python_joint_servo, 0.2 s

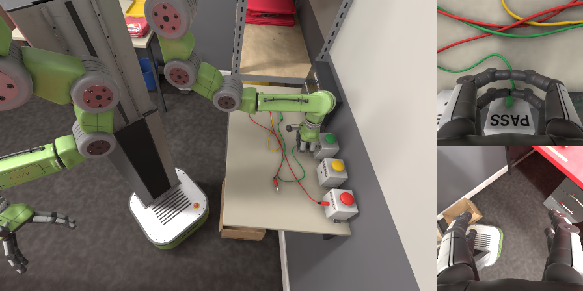R joints 99 -57 67 89 94 -144 51, 191 -392 89, 59 14 -79, 15 -99 -7, 126, tips 18 -74 147, 18 74 147, -18 74 147, -18 -74 147. L joints 40 3 45 51 37 -113 -49, 449 514 29, 7 7 -100, -70 71 0, 0, tips 18 6 128, 18 -5 128, -18 -8 130, -18 8 130. Torso joints 842. Base. Camera 602 -109 776, -42 39 -82, 65 76 2
right.servo_j([1.729, -0.987, 1.167, 1.549, 1.639, -2.512, 0.883])
right.gripper.move(0.126)
right.move_thumb(0.018, -0.074, 0.147)
right.move_index(0.018, 0.074, 0.147)
right.move_middle(-0.018, 0.074, 0.147)
right.move_ring(-0.018, -0.074, 0.147)
left.servo_j([0.705, 0.047, 0.778, 0.885, 0.638, -1.970, -0.855])
left.gripper.move(0.000)
left.move_thumb(0.018, 0.006, 0.128)
left.move_index(0.018, -0.005, 0.128)
left.move_middle(-0.018, -0.008, 0.130)
left.move_ring(-0.018, 0.008, 0.130)
torso.move(0.842)
base.move(0.000, 0.000, 0.000)

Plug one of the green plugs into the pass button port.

right.servo_j([1.726, -0.990, 1.165, 1.555, 1.636, -2.508, 0.883])
left.servo_j([0.705, 0.057, 0.777, 0.879, 0.638, -1.966, -0.854])
left.move_thumb(0.018, -0.009, 0.117)
left.move_index(0.018, 0.017, 0.111)
left.move_middle(-0.018, 0.018, 0.108)
left.move_ring(-0.018, -0.018, 0.109)
